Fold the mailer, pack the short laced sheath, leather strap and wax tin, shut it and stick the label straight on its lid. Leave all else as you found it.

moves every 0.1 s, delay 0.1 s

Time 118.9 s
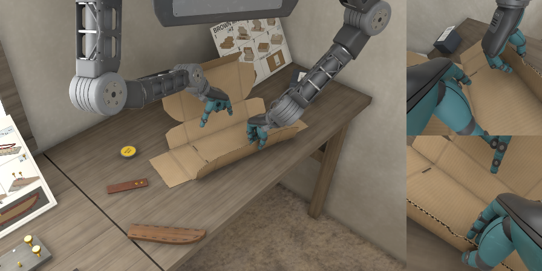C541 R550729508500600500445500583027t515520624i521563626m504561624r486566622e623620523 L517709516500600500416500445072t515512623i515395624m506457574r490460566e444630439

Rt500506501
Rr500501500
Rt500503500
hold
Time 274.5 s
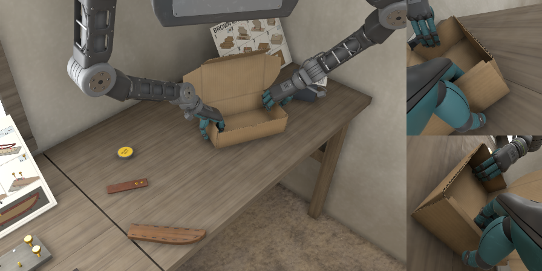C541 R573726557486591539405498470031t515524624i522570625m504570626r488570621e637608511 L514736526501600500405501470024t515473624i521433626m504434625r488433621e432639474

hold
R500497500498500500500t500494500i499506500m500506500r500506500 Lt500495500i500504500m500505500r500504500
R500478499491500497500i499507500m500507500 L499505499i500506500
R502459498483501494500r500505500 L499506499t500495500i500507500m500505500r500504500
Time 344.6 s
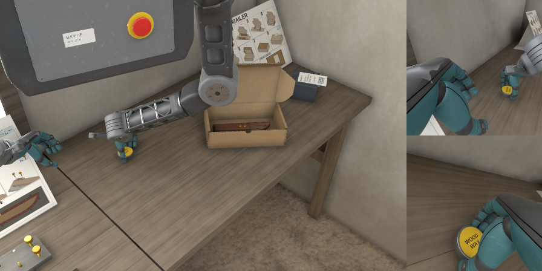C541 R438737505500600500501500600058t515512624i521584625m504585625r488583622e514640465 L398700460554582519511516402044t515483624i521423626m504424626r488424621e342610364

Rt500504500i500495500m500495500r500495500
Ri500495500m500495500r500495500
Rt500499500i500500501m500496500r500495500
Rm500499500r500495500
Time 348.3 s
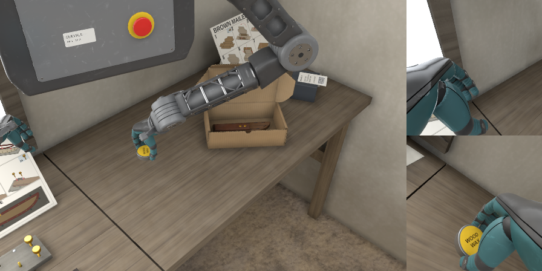C541 R462705471500600500435500576049t516516624i521580625m504579625r488574622e560618471 L386682456537587533544515412044t515483624i521423626m504424626r488424621e391607338

B510469467
B515461459
B519454451
B523448445
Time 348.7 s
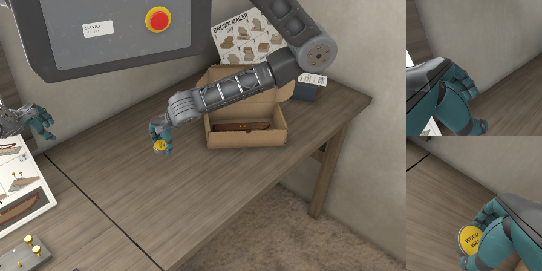C541 R476705479500600500442500582049t516516624i521580625m504579625r488574622e573618471 L399682471540587530536515408044t515483624i521423626m504424626r488424621e393607353

B527445441
B531443438
B535443435
B538444435
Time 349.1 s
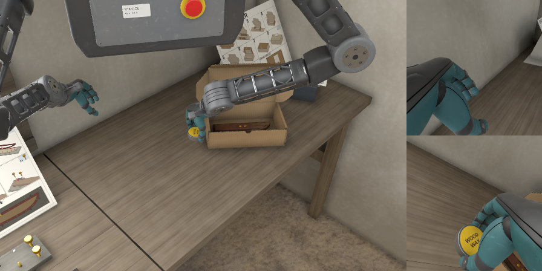C541 R503705495500600500457500591049t516516624i521580625m504579625r488574622e597618469 L426682501545587522519515403044t515483624i521423626m504424626r488424621e399607385

L500500500 B539447436
B540451439
B539457443
B537464449
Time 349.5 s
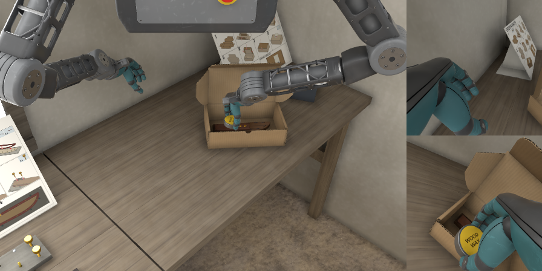C541 R532705510500600500476500597049t516516624i521580625m504579625r488574622e620618466 L458682530548587513500515401044t515483624i521423626m504424626r488424621e409607422

B533470455
B528476463
Rt500520496i500487498 B522483472
B514489481
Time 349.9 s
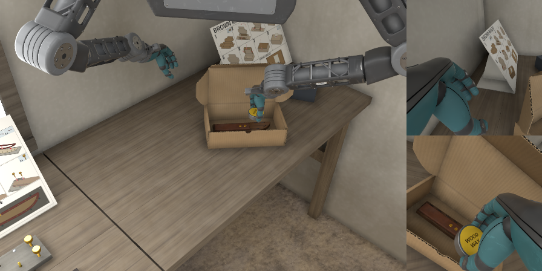C541 R552704519500600500490500599049t516516624i521580625m504579625r488574622e632618464 L481682550550587506486515402044t515483624i521423626m504424626r488424621e418607450

B507495491
hold
hold
hold
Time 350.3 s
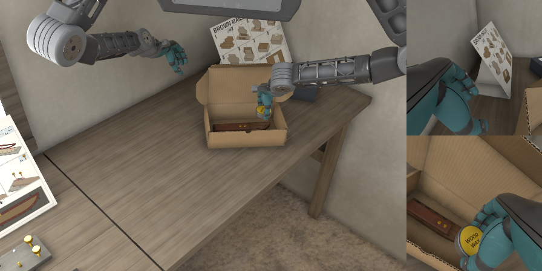C541 R557705522500600500493500600049t515516624i521580625m504579625r488574622e635618463 L487682555550587505482515403044t515483624i521423626m504424626r488424621e420607457

R501500500
hold
hold
R503513520503500500500
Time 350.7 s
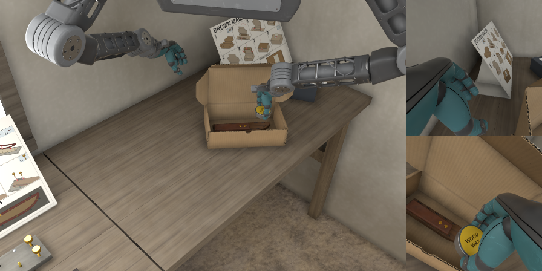C541 R556705521500600500493500600049t515516624i521580625m504579625r488574622e635618463 L486682555550587505482515403044t515483624i521423626m504424626r488424621e420607457

R505524538505500500500
R504517530504500500500
R502505510t502521496
hold
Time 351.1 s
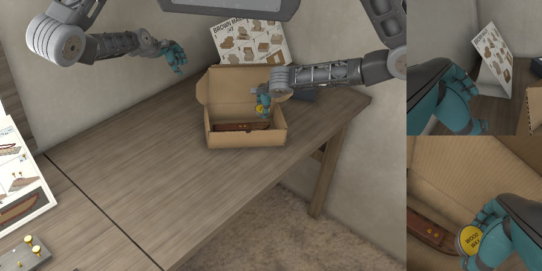C541 R558711532500600505493495600049t515516624i521580625m504579625r488574622e632622467 L486682555550587505482516403044t515483624i521423626m504424626r488424621e420607457

hold
hold
hold
R500500499
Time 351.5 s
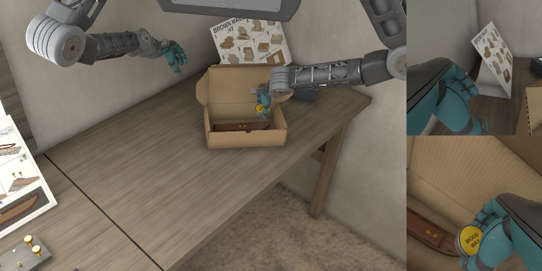C541 R558711532500600505493495600049t515516624i521580625m504579625r488574622e632622467 L486682555550587505482515403044t515483624i521423626m504424626r488424621e420607457

R499500499
hold
R500500499
hold
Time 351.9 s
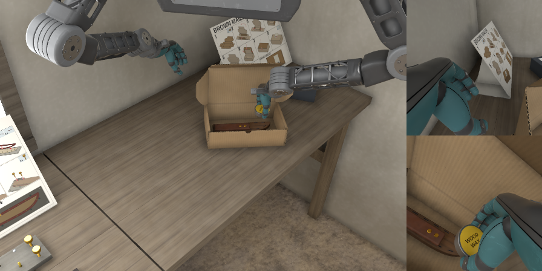C541 R558711532500600505493495600049t515516624i521580625m504579625r488574622e632622467 L486682555550587505482515403044t515483624i521423626m504424626r488424621e420607457

hold
R501517511
R502534520500499500500
R500540517e483515515
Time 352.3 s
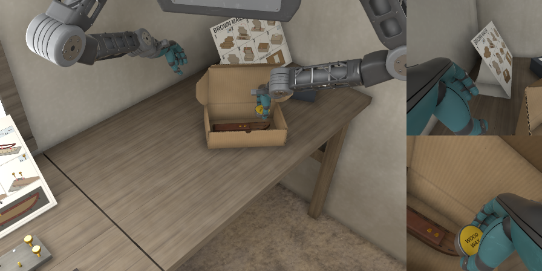C541 R558714533500600505493495600049t515516624i521580625m504579625r488574622e630623468 L487682555550587505482515403044t515483624i521423626m504424626r488424621e420607457

R500537508t503521496
R500529502
R500519500t502516498i499491499m500495499
R501509500t500505500i500497500m500498500
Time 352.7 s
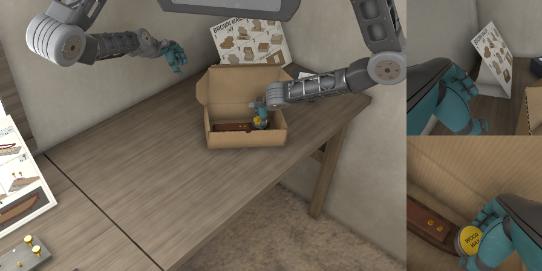C541 R558730538500600505492495600049t516516624i521580625m504579625r488574622e623629472 L486682555550587505482515403044t515483624i521423626m504424626r488424621e420607457

Rt499499500i500501500m500501500r500501500
Rt499497500i500503500m500504500r500504500
Rt499496500i500505500m500506500r500506500
Rt499491500i500509500m500509500r500513500
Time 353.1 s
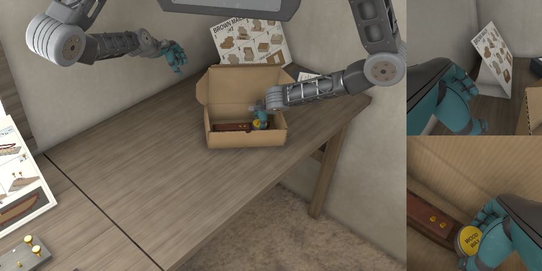C541 R558732538500600505492495600053t516513625i522582625m504581625r488576622e622630472 L486682555550587505482515403044t515483624i521423626m504424626r488424621e420607457

Rt499493500i500505500m500505500
Ri500501500
Rt500499500
hold
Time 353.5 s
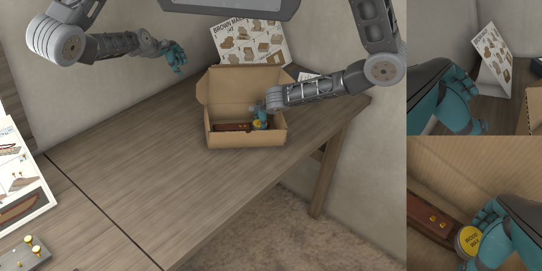C541 R558732538500600505492495600068t515505625i522588625m504588625r488588622e622630472 L486682555550587505482515403044t515483624i521423626m504424626r488424621e420607457

hold
Rt500501500
hold
R500500501
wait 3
R500482500
R500463498
R501456490e524483492
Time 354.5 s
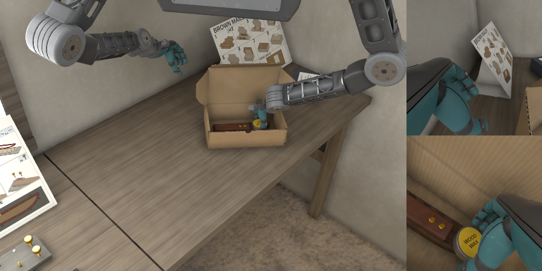C541 R558729539500600505492495600067t515506625i522588625m504588625r488588622e623629472 L486682555550587505482515403044t515483624i521423626m504424626r488424621e420607457

R504458481t500504500i499495500m500495500r500495500 Lt500506500i500495500m500494500r500494500
R518469472 L501500500t500507500i500494500m500493500r500493500
R535482467 L503500500
R548487470t500502500i500498500m500499500 L504501501
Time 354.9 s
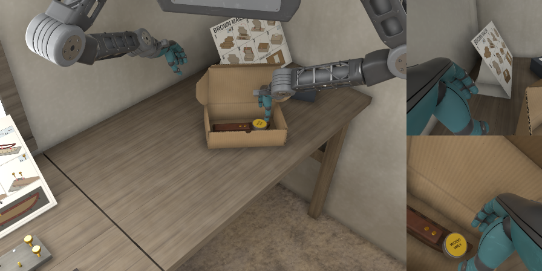C541 R561712531500600505492495600060t515509625i521584625m504584625r488585622e634620467 L486682555550587505482515403053t515487624i521420626m504419626r488419621e420607457

R553486478t501509500i500495500m500497500 L504501502
R555481491500500501500t500502500i500498500m500499500e536451505 L504501502
R554475504500499503500t500499500i500502500m500501500 L505501502
R549471520500496509500 L505501502
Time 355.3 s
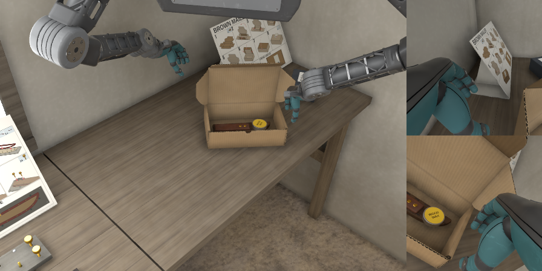C541 R583705521499600505492495600051t515515625i521580625m504581625r488584622e649600464 L488682555550587505482515403057t515489624i521418626m504417626r488417621e422608457

R541470531500492514500m500501500 L505501501500499500500
R529470543500491517500 L505501501
R515473551500491519500 L505501502500499500500
R499478554500491518500 L503501502
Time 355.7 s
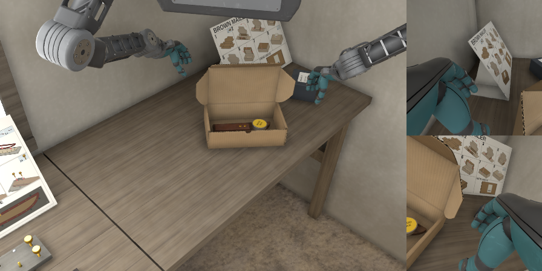C541 R601692534481598505483492598057t515511625i521583625m504583625r488584622e660579471 L491683556550587505483515403057t515489624i521418626m504417626r488417621e425610456

R487483554499491516500 L503500501500499500500
R474488553500492516500e492534518 L503500501
R469493548500493514500e488540519 L504500502
R478498527500496508500
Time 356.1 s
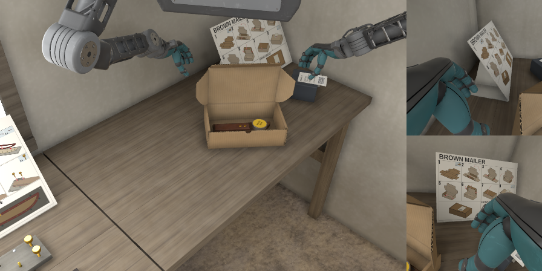C541 R595684558456590500473487595057t515511625i521583625m504583625r488584622e659586476 L492683557550586506485516402057t515489624i521418626m504417626r488417621e429611455

R492499510
hold
hold
hold
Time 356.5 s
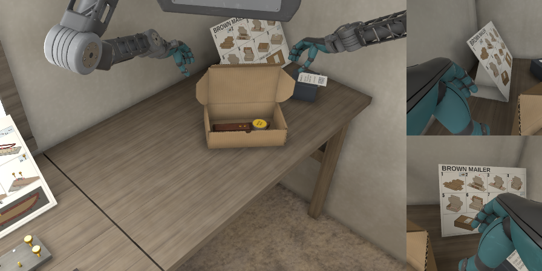C541 R590683565450587498470485594057t515511625i521583625m504583625r488584622e656593480 L493683557550587506485516402057t515489624i521418626m504417626r488417621e429612455

hold
hold
L499500499
hold
hold
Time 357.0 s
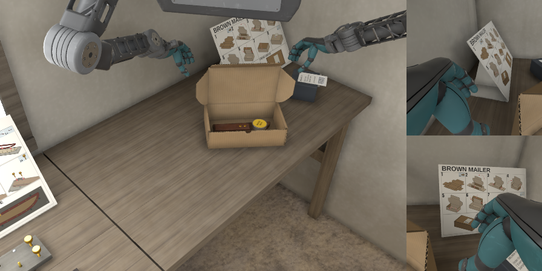C541 R589683565450587498471485594057t515511625i521583625m504583625r488584622e656593480 L493683556550587506485515402057t515489624i521418626m504417626r488417621e429612455

hold
R491518489499500500500 L511518493499500500500
R482534479 L521534485498500500500
R481528476 L522528482499500500500
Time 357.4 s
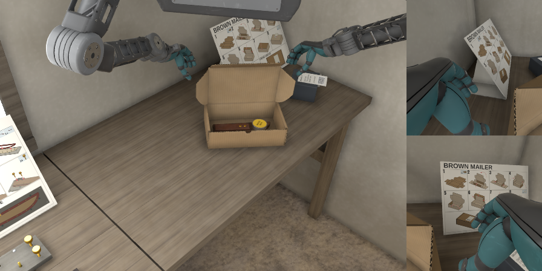C541 R587689562450587497470486594057t515511625i521583625m504583625r488584622e656595479 L496688555550587505485515402057t515489624i521418626m504417626r488417621e430612455

R484512481 L518512485501500500500
R485503485 L518504487
R483502485501500500500r500497500 L519501489t500497500m500501500r500502500
R482501489t501505500i500497500m500498500 L520501492t501491500i499504500m500502500
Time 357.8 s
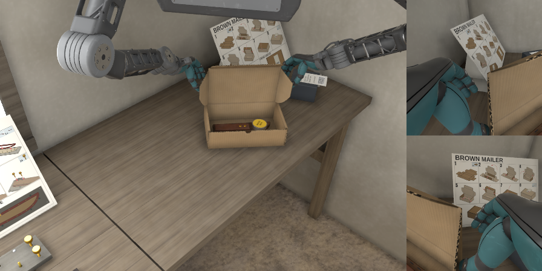C541 R579694554450587498471485594057t514511625i521583625m504583625r488583622e653600476 L504694548550587505485515402057t514489624i521418626m504417626r488417621e437614453

R481501491501500500500t501511499i500493500m500496500r500495500 L519501494501500500500t502483498i499508499m500505499r500506500
R484500493504500501500t502518497i500490499m500494499r500496500 L514501494504500500500t503471494i499516498m500509498r500506500
R491501491506500501500t502519497i500488499m500492499r500496500 L507501492506500500500t505460486i500524495m500514497
R496502488506500501500t503518497i500489499m500492499r500493500 L503502489506500501500t504474491i500517496m500509498r500504500
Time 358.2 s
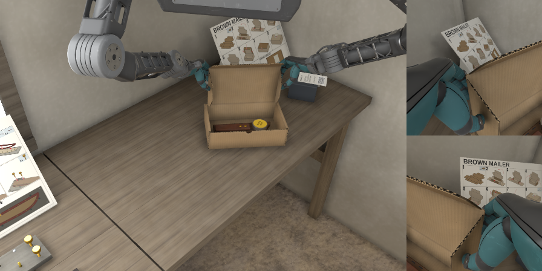C541 R573694550450586502471481594039t514523623i521576625m504578625r488578622e651602474 L511694545550586509484519403027t514468621i520428625m504425624r488423621e443613451

R498503489508500501500i500490498m500493499r500493500 L504503489508500501500t503489496i500509498m500504499
R500507486511500501500t502508499i500492499m500495500r500492500e457523446 L504506487511500501500t502503502i500502500m500498501
R501510481514500501500t501504499m500496500r500494500e446522445 L502510482514500501500t501513505i500499501m500499502r500503500
R503513478516500501500t501507498i500492499m500496500e437521449 L502514479516500501500t500519506i500496501m500499502r500504500
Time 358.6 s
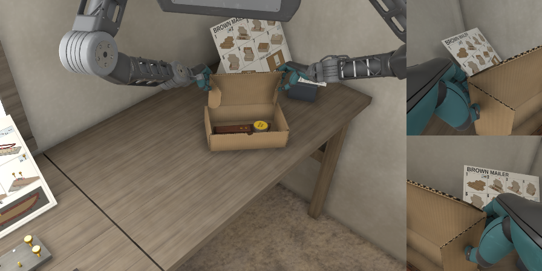C541 R572696545449585514471468590022t515533622i520570625m504570624r488569622e638610454 L512696541548585521484532407012t514459619i521434624m504430623r488426621e439612450

R504516477517500501500t500505499i500494499m500498500 L501516479517500501500t501517505i500496501
R504518478518500501500t500502500r500497500 L499517479518500501500t502513503
R506517479519501501500t500498501i500495500 L498516481519500501500t503508502i500499501
R506518481519501501500t501496501i500496500 L496516483519500501500i500501500
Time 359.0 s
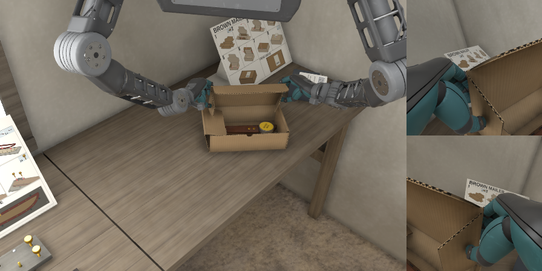C541 R574702537447577535472445578020t514534622i521569625m504567624r488565622e612618438 L512702532547577543484555418034t514479625i521429625m504430625r488430621e434614455

R506518484518500501500i500496500 L495517484518500502500t502505500i500499500m500497500r500497500
R506516489516497497500t501496501i500498500m500501501r499501500 L495516488515503505500t501507499i500496499m500494500r500494500
R506514494512494492500t501492501i500503500m500505501r499507500 L497513493510506510500i501495500r500494500
R505512498508492486500t501488501i500506500m500508501r500511500 L496511498505508516500
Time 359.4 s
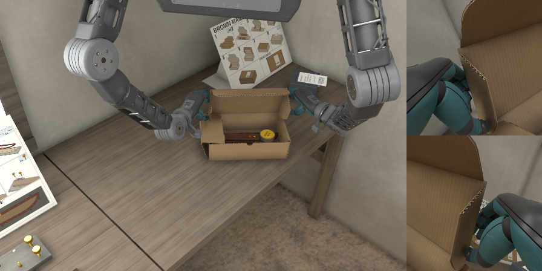C541 R577708532448567552468428561024t514529623i521569626m504568625r487565622e600624439 L510708527545567559478573435046t516486625i521425625m504426625r488425621e437620460

R504509501506490481500t501495501i500501500m500502500r500505500 L495509501502510520500t500504499i501495500m500496500r500496500
R502507501501487481500t500489501i500510500m500509500r500510500 L497508501498513518500t499501500i500495500m500495500r500496500
R500507499496485484500i501510500m500507500 L499507499494515515500t499499500i500495500
R499507499492483487500t500493500i501510499e530494510 L501506499490517512500t499497500r500498500
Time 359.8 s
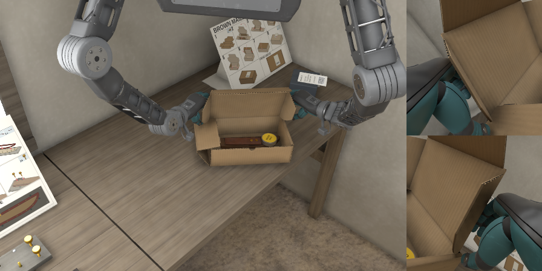C541 R579712532458577548441436550045t515518625i521577626m504577625r487577622e604624442 L508712527536577553449564442055t516489624i521418625m504420625r488420621e433619461

R498507499489482489500i501505499e533495516 L503507499488518509500i500499500
R499505500492487493500 L501506500491513506500i500501499
R501502500496495497500 Li500502500
Ri500497501
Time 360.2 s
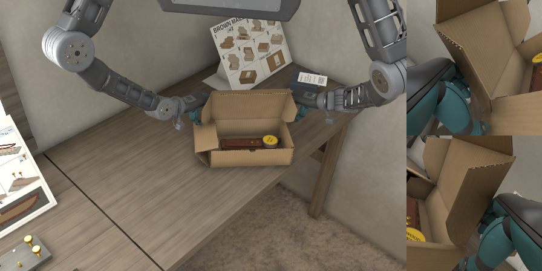C541 R578715531460587529424451542054t515513625i521585625m504580625r487580622e617622447 L508715526535587534430549447051t515485624i521417625m504419625r488419621e422618467

Ri500496501 Lt500503501i500502500
Lt500503501i500502500
R504495504i500497500 L496497503t500504501
R510490509 L490490509i500501500
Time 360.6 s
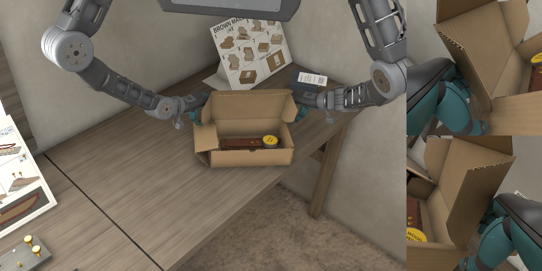C541 R578715531461587529424452543053t515513625i521581626m504580625r487580622e617622447 L508714526535587534430548447051t515485624i521419625m504419625r488419621e421618468

R519487511500501500500 L481485510501501500500t500502500
R528486509499503499500t500498500i500503500m500502500r500503500 L471485507502504499500t500503499i500497500m500497500r500497500
R537487505497505499500t500491500i500510500m500510500r500510500 L462488503503507499500t500507499i500492500m500492500r500492500
R545487502496507499500m500509500 L455490499504509499500t500506500m500493500
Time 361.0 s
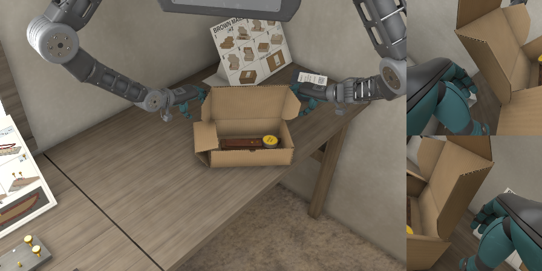C541 R588709535462588529425453546055t515512625i521582626m504582625r487582622e622619447 L498709529537586534428550451057t515489624i521418625m504418625r488417621e413613471

R540489485495510498500 L462495488506512499500
R526492464495512497500e498475466 L476500476507514499500
R518495450494513497500e489472459 L485504467507515499500
R515495450494513497500e487470462 L487504467507516499500
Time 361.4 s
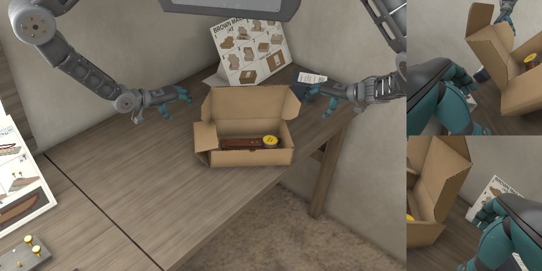C541 R603705525469591527431459560070t515504625i521589626m504589625r487590622e626611440 L484707522544583534422554470068t515495625i521412625m504412625r488411621e399605481

R511496466496509498500e490478475 L491503478505512499500
R505498486e495491490 L496501490
Re499499498
hold
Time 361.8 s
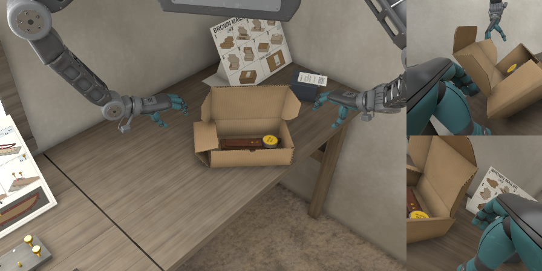C541 R607704513474593526438464569070t515504625i521589626m504589625r487590622e622602429 L481708514550580532419557484068t515495625i521412625m504412625r488411621e397604484

R499501499
R495501484498504499500 L502502493501502499500
R490502465495509497500 L504503484502506498500
R491501466496509498500e487481480 L503503483502505498500
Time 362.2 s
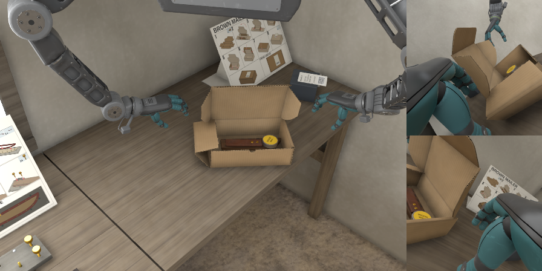C541 R606704508476594524440466572071t515504625i521589626m504589625r487590622e621601427 L482708512551580532419558486068t515495625i521412625m504412625r488411621e397604484

R495500486e507486496
Re522489507 L501500501501501500500
R501500501e526490511 L501500501
Re524490512
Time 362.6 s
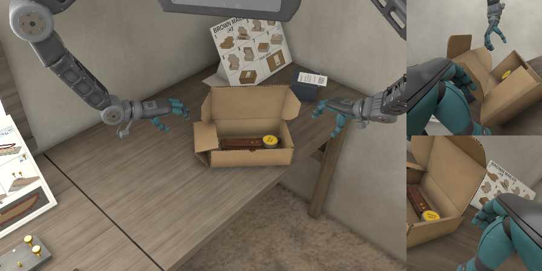C541 R604704502479595524444468577071t515504625i521589626m504589625r487590622e622594424 L483708509554578531420559491068t515495625i521412625m504412625r488411621e398605484

Re522491512
Re520492512
Re519493513
Re518493513
